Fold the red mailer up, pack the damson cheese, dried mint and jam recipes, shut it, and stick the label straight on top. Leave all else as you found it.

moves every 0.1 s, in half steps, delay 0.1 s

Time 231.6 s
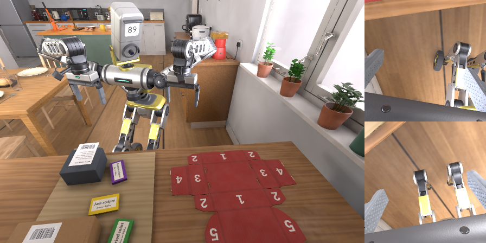C536 R406591408500600500403500526110e352550454 L503592406500600500404500526110e533550471

hold
R500496500 L500496500
R500488500e500488500 L500488500e500488500
R500478500e500476500 L500478500e500476500
R500468500e498466499 L500468500e500466500
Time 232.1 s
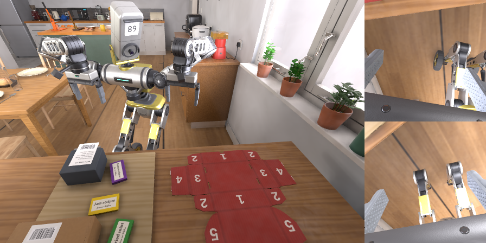C536 R406589408500600500403500526110e352549454 L503590406500600500404500526110e533549471

R500458500e500460500 L500458500e500460500
R500448500e502456501 L500448500e497454500
R500450500e502456501 L500450500e497456500
R500456500e502458501 L500456500e500458500
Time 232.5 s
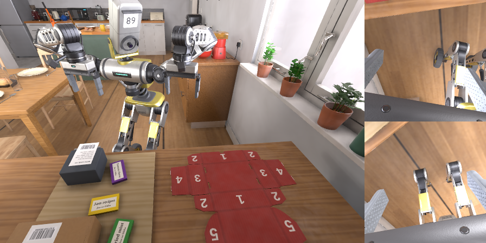C536 R406579408500600500403500526110e352540454 L503580406500600500403500526110e532540471

R500460500e500458500 L500460500e500460500
R500460500e500458500 L500460500e500460500
R500458500e500460500 L500458500e500458500
R500460500e498460499 L500460500e500460500
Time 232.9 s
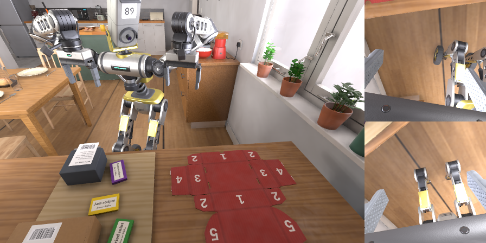C536 R406570408500600500403500526110e353531454 L503571406500600500404500526110e532531471

R500460500e500460500 L500460500e500460500
R500462500e500460500 L500462500e500460500
R500460500e500460500 L500460500e500460500
R500460500e500460500 L500460500e500460500
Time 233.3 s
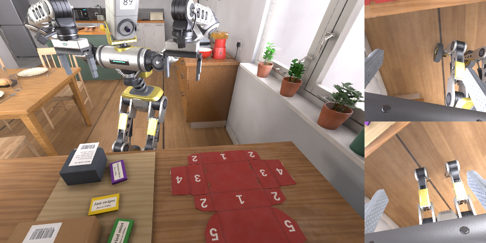C536 R406561408500600500403500526110e353522454 L504562406500600500404500526110e532522471

R500460500e500460500 L500460500e500460500
R500462500e500460500 L500462500e500460500
R500462500e500460500 L500462500e500460500
R500460500e500460500 L500460500e500460500
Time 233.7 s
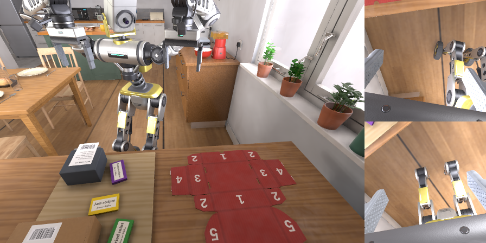C536 R406554408500600500403500526110e353513454 L503554406500600500404500526110e532514471

R500460500e500460500 L500460500e500460500
R500464500e498462499 L500462500e503462500
R500470500e497462497 L500470500e503464500
R500478500e496470499 L500480500e503472500
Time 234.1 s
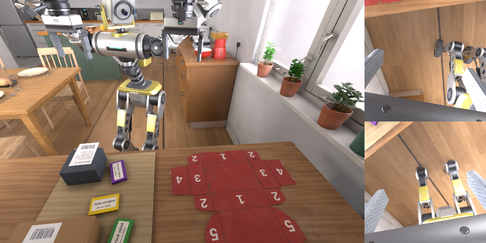C536 R406545408500600500403500526110e352505454 L503545406500600500404500526110e532505471

Re498484499 L500490500
hold
hold
hold
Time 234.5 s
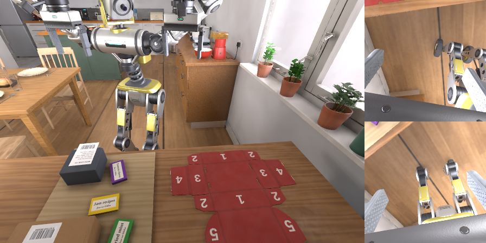C536 R406543408500600500403500526110e352501454 L503543406500600500404500526110e533501471

hold
R500498500 E496501
E479503
E452506
E419510
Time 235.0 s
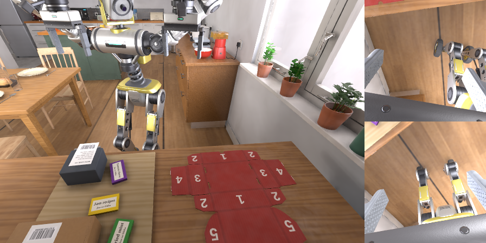C536 R406543408500600500403500526110e352501454 L503543406500600500404500526110e533501471

E389515
E365518
E350520
E344521
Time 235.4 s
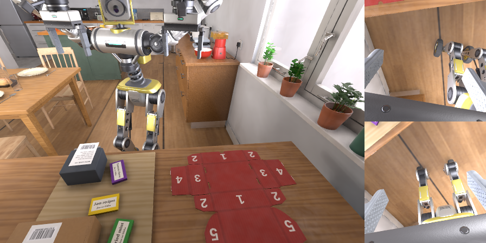C536 R406543408500600500403500526110e352501454 L503543406500600500404500526110e533501471

E349520
E364518
E388515
E419511
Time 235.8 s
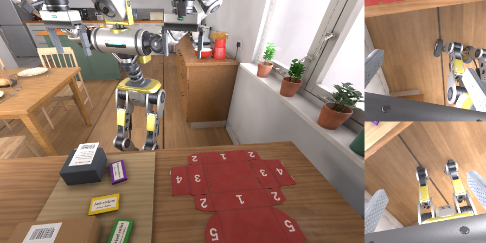C536 R406543408500600500403500526110e352501454 L503543406500600500404500526110e533501471

E453506
hold
hold
hold
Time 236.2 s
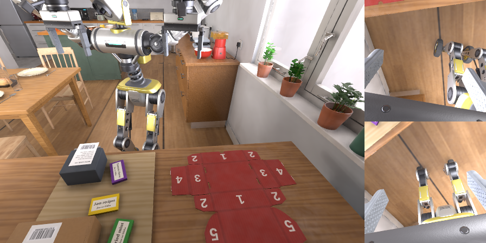C536 R406543408500600500403500526110e352501454 L503543406500600500404500526110e533501471

hold
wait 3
B500500505
B500500512
B500500521
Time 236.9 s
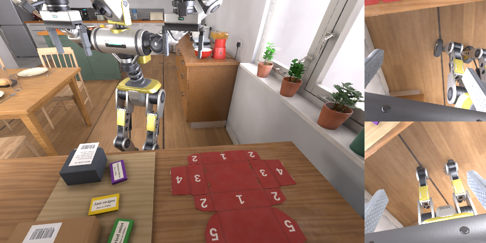C536 R407543408500600500403500525110e352501454 L504543407500600500403500525110e533501471

L501500502 B500500529
R502500499 B500500537
B500500544
B500500551
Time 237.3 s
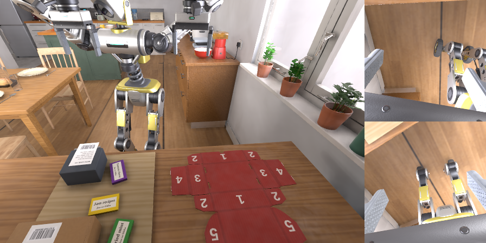C536 R417543407500600500401500516110e357501448 L514543415500600500401500516110e536501480

L503500501 B500500558
R501500502 B500500564
L501500502 B500500568
B500500572
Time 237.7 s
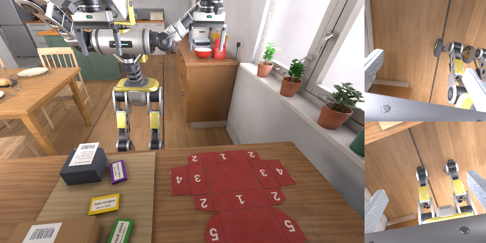C536 R435543407500600500400500498110e368501437 L529543432500600500400500498110e539501500

B500500576
B500500580
R502500500 B500500582
B500500583
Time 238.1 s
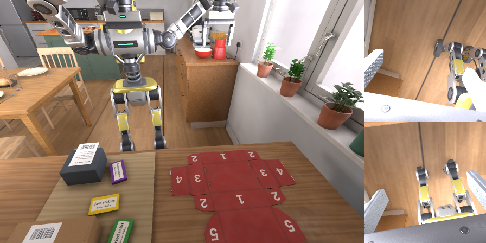C536 R458543412500600500403500474110e386501426 L544543459500600500403500475110e538501526

B500500583
B500500582
B500500580
B500500578
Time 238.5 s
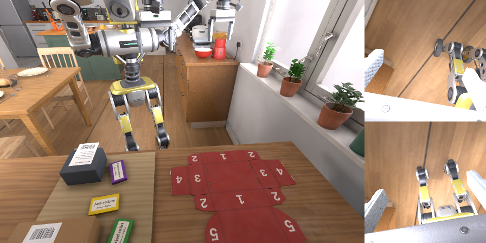C536 R481543423500600500413500451110e408501419 L552543490500600500413500452110e529501553

B500500576
B500500572
B500500568
B500500562
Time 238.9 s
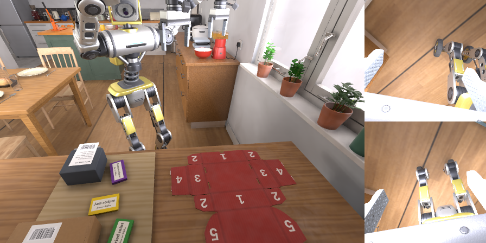C536 R498543438500600500426500433110e428501417 L553543519500600499426500433110e516501576

B500500556
R498498499 B500500549
B500500543
L501500498 B500500535
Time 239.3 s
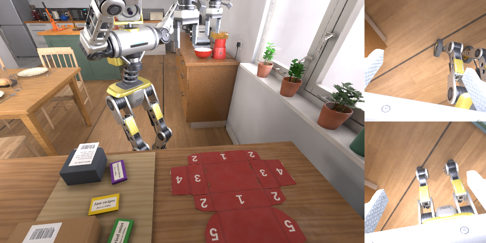C536 R509542451500600500438500422110e444501419 L549543539500600500438500422110e503501591

B500500527
B500500519
R499502497 B500500511
L499500497 B502500504
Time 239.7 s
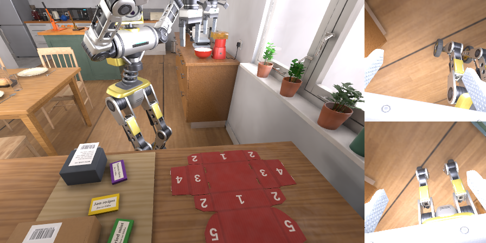C536 R512542457500600500444500417110e451501421 L546543548500600500444500417110e495501597

B510500500
R501500498 B522500500
B535500500
B546500500
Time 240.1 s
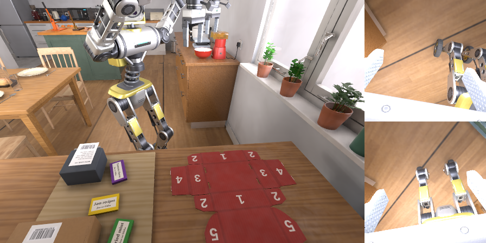C536 R517542454500600500444500417110e455501418 L551543545500600500444500417110e498501595

B555500500
B561500500
B563500500
B563500500
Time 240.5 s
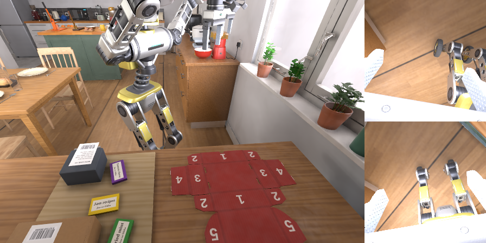C536 R538542440500600500444500417110e474501406 L571543531500600500444500417110e517501582

B560500500
B554500500
B546500500
B536500500
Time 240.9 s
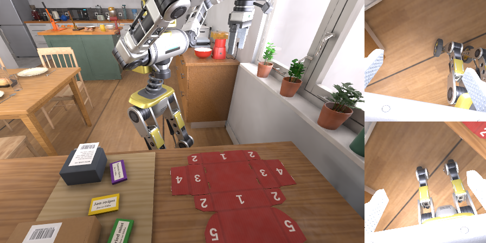C536 R559543426500600500444500417110e496501391 L593543517500600500444500417110e539501567

B524500500
B511500500
B503500494
B504500483
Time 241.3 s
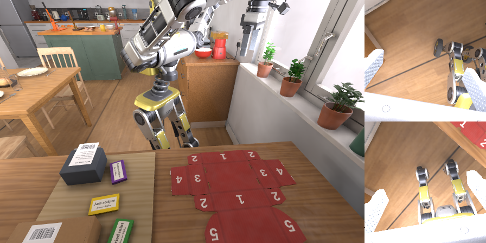C536 R566543421500600500444500417110e505501384 L600543512500600500444500417110e548501561

B510500469
R503502495 L505502496 B516499456
L505502496 B520499444
B522499436
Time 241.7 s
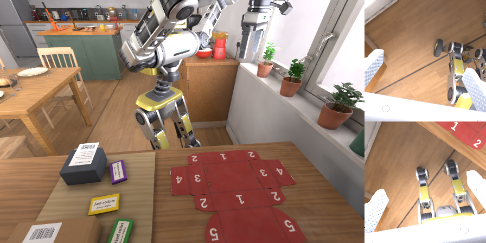C536 R564543409500600500436500423110e501501380 L608543496500600500435500424110e559501553

R499500497 L499498497 B524499430
B525498427
B525498426
R498500499 B524498428
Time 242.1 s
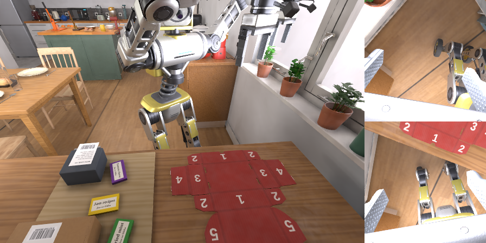C536 R558543388500600500423500437110e489501371 L617543466500600500422500437110e582501527

B523499434
B520499442
B516499452
B512499464
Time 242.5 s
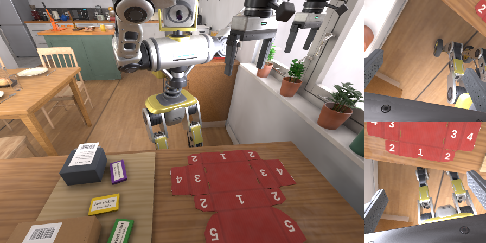C536 R546543366500600500411500455110e476501364 L621543428500600500410500456110e598501499

R500498504 B507500478
L500500504
R504500504 L502500506
hold
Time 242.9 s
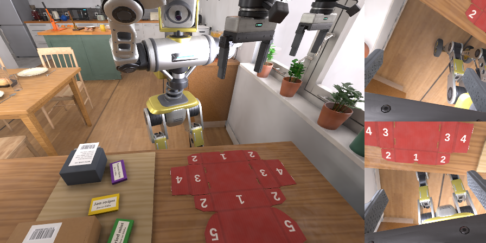C536 R542543361500600500408500460110e471501363 L620543419500600500408500461110e603501488

hold
hold
hold
hold
hold
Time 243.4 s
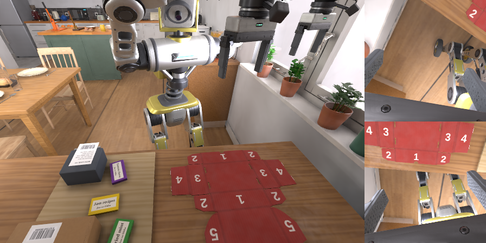C536 R543543361500600500408500460110e472501363 L620543420500600500408500460110e603501489

L500502502
L502504506498498502500
L504506510498494504500
L506510512496492506500
L508516516494490506500
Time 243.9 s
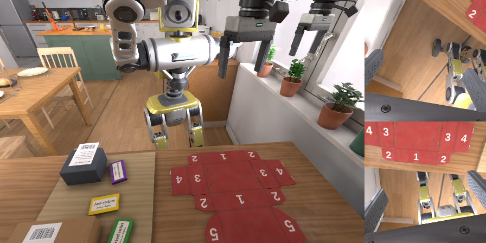C536 R543543361500600500408500460110e472501363 L621544421498600498409497458110e603502490

L508522518494488508500e514536526
L506526518494488512500e516542524
L502530516494488514500e518548524
L500536514494488514500e518554522
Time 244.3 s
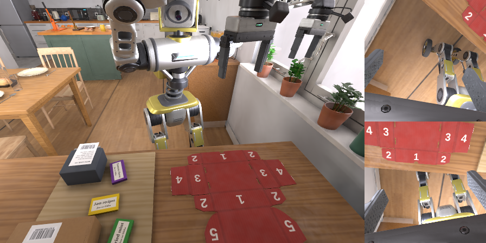C536 R543543361500600500408500460110e472501363 L622549425491599493414488451110e606510495

L496540508494490516500e520558518
L490542500494492516500e524564512
L484544492494494516500e526568504
L476544482496498518500e528570494
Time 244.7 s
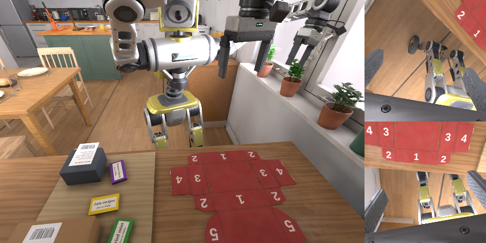C536 R543542361500600500408500460110e472501363 L621558426480597487420476445110e610522499

L470542474496502516500e528568484
L466538466498504514500e530566472
L460532460498506512500e530558462
L454526456500510508500e530548452
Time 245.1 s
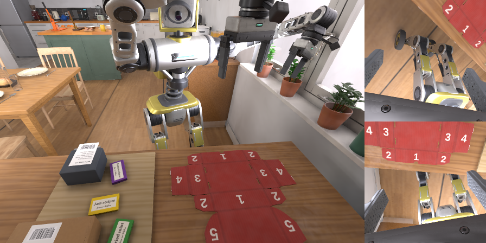C536 R543543361500600500408500460110e472501363 L614567420469594485422465447110e616537496

L448518454502512504500
L448512452502514502500
Re502500500 L448508454502516498500e521520436
L448504458502516492500e518506436
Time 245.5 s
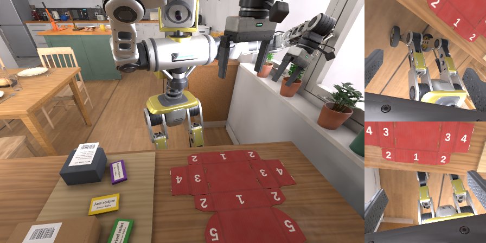C536 R543543361500600500408500460110e472501363 L603570410465593489419464455110e622547484

Re500498500 L446496458502516488500e515494430
Re500502500 L452494464504514486500e511486432
L460492470504512484500e506482440
L464492476502512482500e502474446
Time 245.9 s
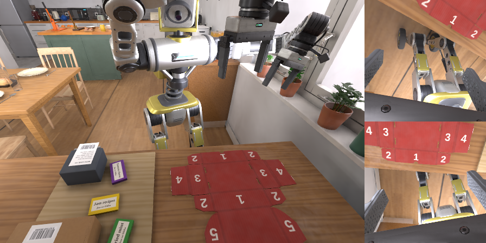C536 R543543361500600500408500460110e472501363 L593570401473596495411473463110e626546470

L468492480502510482500e500470454
L474490484502508482500e498472458
L480492486502506482500e496470464
L484492490500506484500e494472470
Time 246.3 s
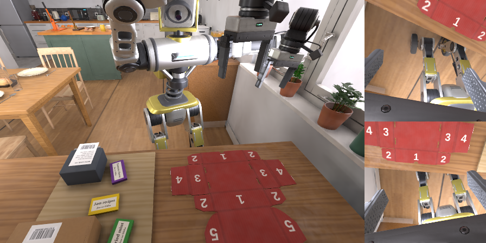C536 R543543361500600500408500460110e472501363 L586568397486599499406487469110e626540458

L486492492500504486500e494474476
L490494494500502488500e494478480
L494496496500502492500e496486488
L498498498500502496500e498494494
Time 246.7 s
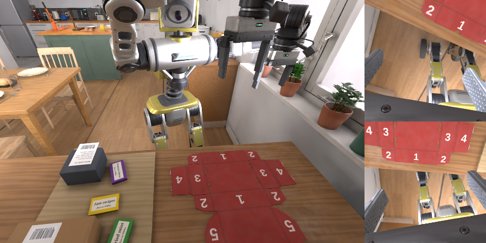C536 R543543361500600500408500460110e472501363 L583567396497600499404497472110e625534453

Le500498500
hold
hold
R490536484500504500500 L500524472500502500500
R478572468500508498495 L500550442500504500495
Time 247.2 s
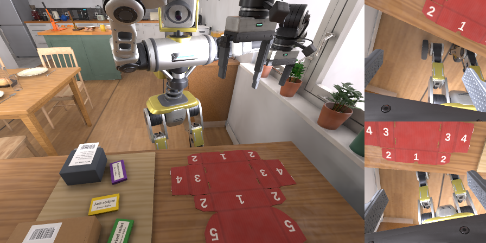C536 R543543361500600500408500460110e472501363 L583566395498600499404498472110e624533452

R474590460502510498500 L499560426500506500500
R474588462502512498492 L499558426500508502497
R476586466500512498500e470530474 L501558430500508502500
R474584464500510498490e472526478 L503558430498506500500
